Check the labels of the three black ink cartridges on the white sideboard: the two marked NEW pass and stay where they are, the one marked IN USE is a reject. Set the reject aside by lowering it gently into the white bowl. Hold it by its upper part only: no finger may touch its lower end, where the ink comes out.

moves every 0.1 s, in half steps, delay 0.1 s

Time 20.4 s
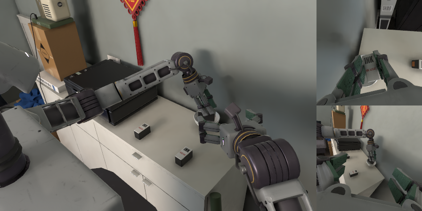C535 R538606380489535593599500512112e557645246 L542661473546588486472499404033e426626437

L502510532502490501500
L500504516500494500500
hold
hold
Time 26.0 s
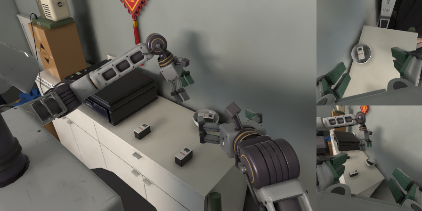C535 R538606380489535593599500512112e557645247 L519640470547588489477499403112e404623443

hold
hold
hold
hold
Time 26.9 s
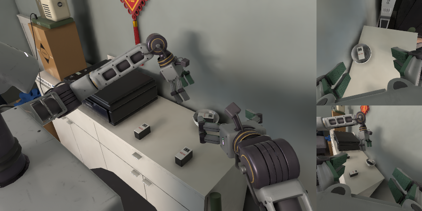C535 R538606380489535593599500512112e557645247 L519640470547588489477499403112e404623443

done
